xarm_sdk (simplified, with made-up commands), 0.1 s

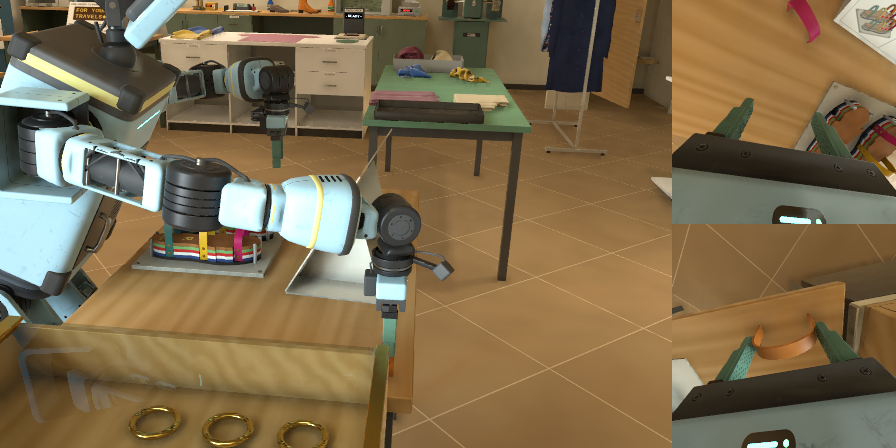R 651 -384 56, 1 1 -100, -9 -100 -1, 85. L 401 348 158, 0 -1 -100, 2 -100 1, 81. Base. Camera 557 -1392 636, 0 93 -35, 100 1 2
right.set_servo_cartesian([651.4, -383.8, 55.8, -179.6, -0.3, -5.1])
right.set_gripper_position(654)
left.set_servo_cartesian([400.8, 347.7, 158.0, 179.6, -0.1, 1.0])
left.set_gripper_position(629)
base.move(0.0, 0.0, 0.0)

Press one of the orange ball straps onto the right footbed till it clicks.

right.set_servo_cartesian([646.8, -380.3, 67.8, -179.7, -0.4, -5.1])
right.set_gripper_position(567)
base.move(-0.1, 0.1, 0.0)
